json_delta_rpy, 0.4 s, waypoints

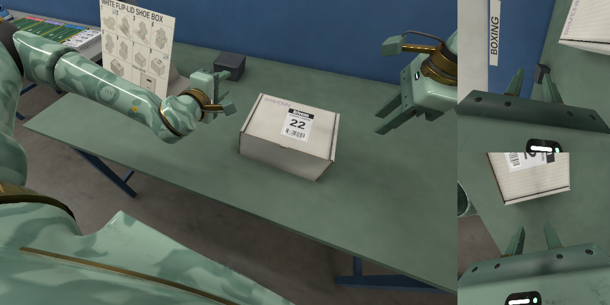R 552 -154 221, 10 7 -99, 99 4 10, 38. L 543 223 209, 98 -6 -20, -20 -1 -98, 38. Base. Head 25 55. Camera 156 30 503, 52 24 -82, 42 -91 0

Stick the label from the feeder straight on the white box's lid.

{"right": {"position": {"x": 1.9, "y": -14.8, "z": 4.4}, "rotation": {"roll": -0.2, "pitch": 0.1, "yaw": -0.1}}, "left": {"position": {"x": 0.0, "y": 0.1, "z": -0.1}, "rotation": {"roll": 0.0, "pitch": 0.1, "yaw": 0.0}}, "base": {"forward": 0.0, "left": -0.1, "turn_left": 0.0}}
